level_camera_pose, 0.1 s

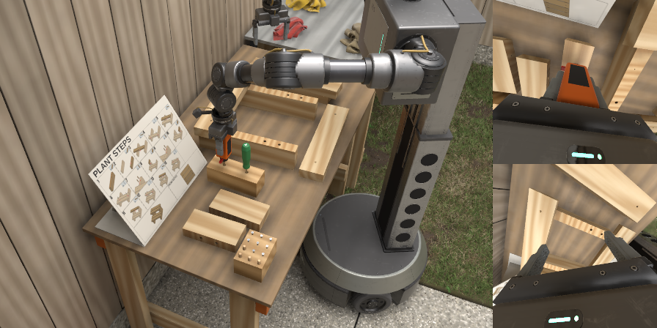R 90 1027 1722, 0 100 0, 96 0 28, 106. L -76 1184 1294, 0 100 0, 43 0 90, 42. Base. Camera 1338, 0 70 72, 100 0 0
R523757680500600500596500528106 L481796574500600500543500590042 B500500500

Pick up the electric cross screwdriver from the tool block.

L481796573500600500543500590026
